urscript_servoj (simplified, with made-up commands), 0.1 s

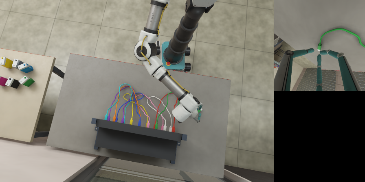R joints 51 19 -63 73 84 -72 -157, 587 57 51, -15 57 -81, -96 -28 -2, 18, tips 0 -29 199, 8 4 200, -7 4 199. Torso joints 543. Base. Camera 713 -331 1218, -20 -1 -98, -3 100 0
servoj([0.8915, 0.3302, -1.1050, 1.2688, 1.4639, -1.2517, -2.7343])
rq_move(229)
set_thumb([0.000, -0.029, 0.199])
set_index([0.008, 0.004, 0.200])
set_middle([-0.007, 0.004, 0.199])
set_torso([0.543])
set_base([0.000, 0.000, 0.0000])

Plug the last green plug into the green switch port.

servoj([0.8950, 0.3042, -1.1120, 1.2182, 1.4719, -1.2605, -2.7948])
rq_move(230)
set_index([0.008, 0.004, 0.199])
set_base([0.000, 0.000, 0.0005])
